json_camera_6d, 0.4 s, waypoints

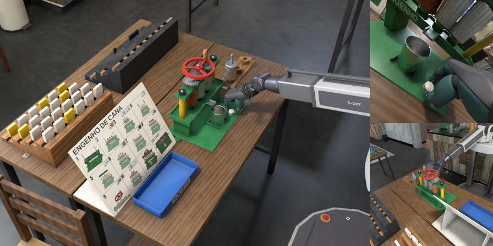R 207 -54 1904, 0 71 70, -86 -36 37, 18, tips 15 30 122, 24 64 123, 6 62 122, -8 28 65, -17 31 56. Base. Camera 1324, 0 -71 -70
{"arm": {"position": [0.207, -0.054, 1.904], "rotation": [-0.514, 0.606, -0.608, -0.858, -0.360, 0.366], "gripper": 0.018, "thumb": [0.015, 0.030, 0.122], "index": [0.024, 0.064, 0.123], "middle": [0.006, 0.062, 0.122], "ring": [-0.008, 0.028, 0.065], "little": [-0.017, 0.031, 0.056]}, "base": [0.000, 0.000, 0.000]}

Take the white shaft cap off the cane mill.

{"arm": {"position": [0.206, -0.055, 1.903], "rotation": [-0.516, 0.606, -0.606, -0.857, -0.360, 0.369], "gripper": 0.016, "thumb": [0.015, 0.030, 0.122], "index": [0.024, 0.064, 0.123], "middle": [0.006, 0.062, 0.122], "ring": [-0.008, 0.029, 0.064], "little": [-0.017, 0.031, 0.057]}, "base": [0.000, 0.000, 0.000]}
